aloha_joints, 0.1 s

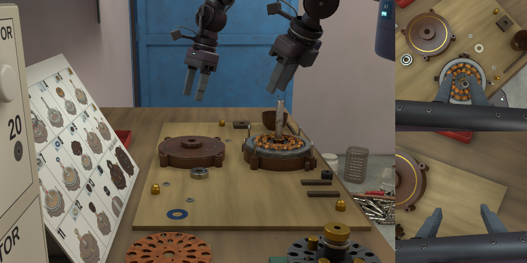R joints 107 44 -119 95 -58 4 -64, 570 -213 963, 24 11 -96, 42 -91 0, 68. L joints 111 32 -105 134 -61 -11 -35, 378 2 1026, 31 -31 -90, -71 -70 0, 29. Torso joints 762. Base. Camera 552 954 1214, 0 -96 -29, -100 0 0
[1.939, 0.556, -1.826, 2.333, -1.059, -0.198, -0.603, 0.26, 1.872, 0.774, -2.080, 1.659, -1.012, 0.070, -1.116, 0.62, 0.762, 0.000, 0.000, 0.000]

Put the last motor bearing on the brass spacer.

[1.911, 0.636, -1.872, 2.237, -1.018, -0.165, -0.783, 0.49, 1.871, 0.772, -2.080, 1.655, -1.013, 0.072, -1.117, 0.62, 0.761, 0.000, 0.000, 0.000]
